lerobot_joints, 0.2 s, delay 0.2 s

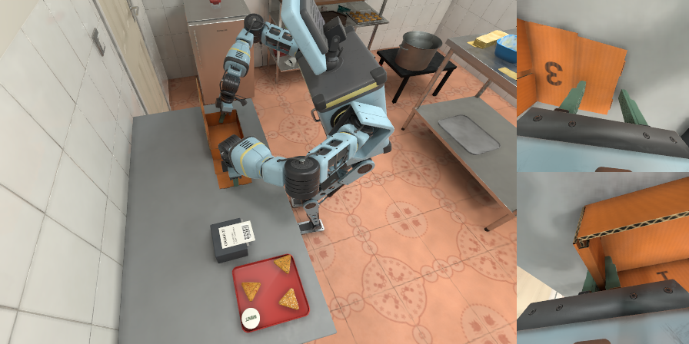R joints 134 32 -120 106 80 -59 71, 550 -146 35, 34 3 -94, -11 99 0, 9. L joints 135 44 -120 104 102 -67 60, 504 223 35, 2 -8 -100, -9 99 -8, 60. Torso joints 414. Base. Camera 476 850 911, -7 -59 -81, -99 12 -1
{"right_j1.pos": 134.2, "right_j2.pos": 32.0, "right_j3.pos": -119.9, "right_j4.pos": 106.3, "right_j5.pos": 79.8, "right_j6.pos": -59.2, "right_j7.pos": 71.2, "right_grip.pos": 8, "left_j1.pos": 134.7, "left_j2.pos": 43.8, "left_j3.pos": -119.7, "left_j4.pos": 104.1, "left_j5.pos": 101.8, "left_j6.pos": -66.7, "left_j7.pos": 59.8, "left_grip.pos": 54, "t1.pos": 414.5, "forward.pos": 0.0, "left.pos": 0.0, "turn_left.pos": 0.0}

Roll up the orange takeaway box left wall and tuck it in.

{"right_j1.pos": 133.4, "right_j2.pos": 31.8, "right_j3.pos": -120.4, "right_j4.pos": 106.1, "right_j5.pos": 79.0, "right_j6.pos": -58.7, "right_j7.pos": 71.6, "right_grip.pos": 0, "left_j1.pos": 131.8, "left_j2.pos": 41.6, "left_j3.pos": -120.3, "left_j4.pos": 103.0, "left_j5.pos": 99.9, "left_j6.pos": -64.1, "left_j7.pos": 61.8, "left_grip.pos": 54, "t1.pos": 414.8, "forward.pos": 0.0, "left.pos": 0.1, "turn_left.pos": 0.0}
